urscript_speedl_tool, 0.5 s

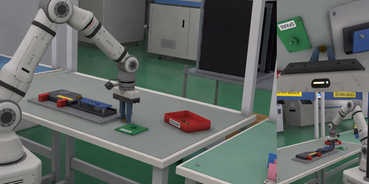R -25 576 1770, 0 100 0, -69 0 73, 25. Camera 592, 1 25 97, 100 -5 0

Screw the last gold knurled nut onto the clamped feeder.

speedl(in_tool([0.001, 0.002, -0.030, 0.00, 0.00, -0.03]), a=5)
rq_move(255)
